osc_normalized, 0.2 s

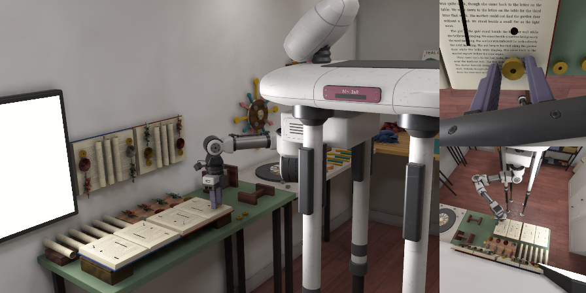R 632 -59 87, 0 0 -100, 24 -97 0, 31. Base. Camera -456 1153 723, 64 -73 -25, -76 -65 -5

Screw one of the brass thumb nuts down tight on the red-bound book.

[0.000, 0.000, 0.000, 0.007, -0.002, 0.521, 0.64, 0.000, 0.000, 0.000]
